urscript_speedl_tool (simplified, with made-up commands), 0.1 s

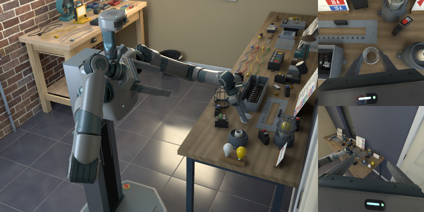R -13 598 1125, 83 43 35, 27 23 -93, 128. L 453 1107 1618, 46 88 -14, -28 0 -96, 63. Base. Camera 1155, -2 53 85, 100 4 0

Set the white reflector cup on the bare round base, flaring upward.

right: speedl(in_tool([0.000, 0.000, 0.000, 0.00, 0.00, 0.00]), a=5)
right: rq_move(0)
left: speedl(in_tool([0.093, 0.054, -0.183, 0.00, 0.00, 0.00]), a=5)
left: rq_move(142)
set_base([0.000, 0.000, 0.00])
